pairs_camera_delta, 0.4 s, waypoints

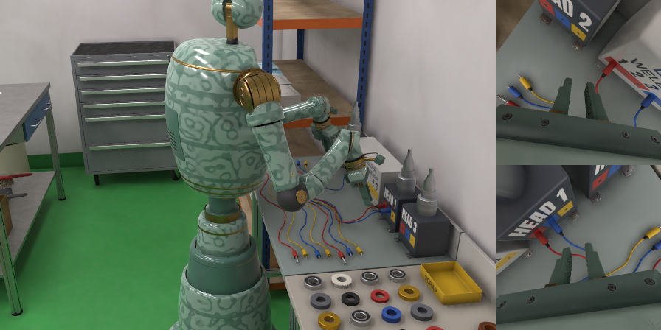R 394 115 1782, 36 90 25, -31 36 -88, 22. L 332 -63 2202, 30 78 55, 56 33 -76, 22. Base. Camera 908, 0 -92 -39

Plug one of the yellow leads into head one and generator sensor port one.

R: position x=-22 y=+28 z=-44 rotation rx=-0.5 ry=+23.3 rz=+9.7 | L: position x=-33 y=-4 z=+27 rotation rx=+0.2 ry=-23.4 rz=-9.8 | base forward=+0 left=+0 turn_left=+0.0
